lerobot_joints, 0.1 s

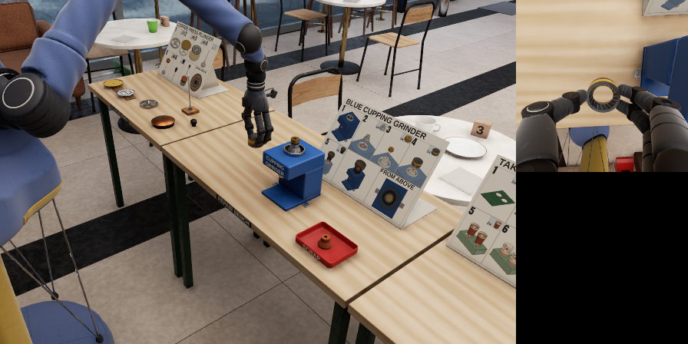R joints 129 0 124 111 45 25 -71, 615 -630 928, 1 -1 -100, -62 -78 1, 49, tips 0 -36 176, 15 36 178, -15 35 178. Torso joints 590. Base. Camera -725 -1130 1683, 79 29 -53, 36 -93 2
{"j1.pos": 129.1, "j2.pos": 0.2, "j3.pos": 123.8, "j4.pos": 111.0, "j5.pos": 44.8, "j6.pos": 24.8, "j7.pos": -71.5, "grip.pos": 32, "thumb_x.pos": 0.0, "thumb_y.pos": -35.7, "thumb_z.pos": 176.2, "index_x.pos": 15.2, "index_y.pos": 35.5, "index_z.pos": 177.6, "middle_x.pos": -15.2, "middle_y.pos": 35.2, "middle_z.pos": 177.8, "t1.pos": 589.7, "forward.pos": 0.0, "left.pos": 0.0, "turn_left.pos": 0.0}

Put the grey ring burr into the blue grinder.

{"j1.pos": 132.9, "j2.pos": 0.8, "j3.pos": 121.3, "j4.pos": 110.1, "j5.pos": 45.5, "j6.pos": 29.7, "j7.pos": -69.4, "grip.pos": 22, "thumb_x.pos": 0.0, "thumb_y.pos": -18.5, "thumb_z.pos": 171.9, "index_x.pos": 15.2, "index_y.pos": 21.4, "index_z.pos": 174.6, "middle_x.pos": -15.2, "middle_y.pos": 21.5, "middle_z.pos": 174.8, "t1.pos": 590.1, "forward.pos": 0.0, "left.pos": 0.2, "turn_left.pos": 0.0}
